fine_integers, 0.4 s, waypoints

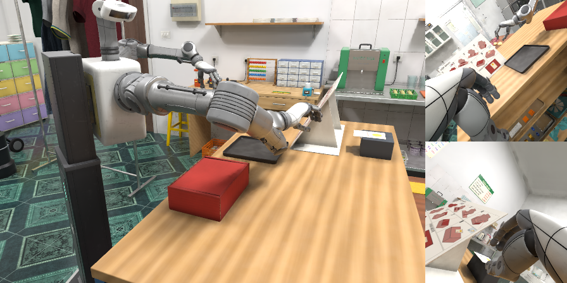R 632 -431 999, 79 0 -62, 62 -1 79, 27, tips 15 29 134, 24 73 135, 6 73 135, -11 73 132. L 580 189 1029, 6 -16 -98, -33 93 -17, 59, tips 12 -13 134, 25 -88 135, 6 -88 135, -11 -89 131. Base. Camera -280 -1213 1366, 50 79 -35, 85 -53 -1
63208,-43139,99902,16871,16737,8147,2734,1502,2912,13425,2443,7278,13528,616,7254,13478,-1114,7316,13151,57982,18882,102910,-5307,30500,-2676,5860,1250,-1346,13392,2455,-8814,13521,636,-8838,13543,-1109,-8883,13104,0,0,0

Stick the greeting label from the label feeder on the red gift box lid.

78618,-46417,95136,17158,16293,7920,2783,1482,2891,13428,2422,7276,13526,618,7249,13481,-1116,7311,13154,58158,18795,102797,-5308,30516,-2684,5846,1232,-1395,13390,2453,-8831,13522,631,-8786,13544,-1105,-8900,13106,1,-1,0
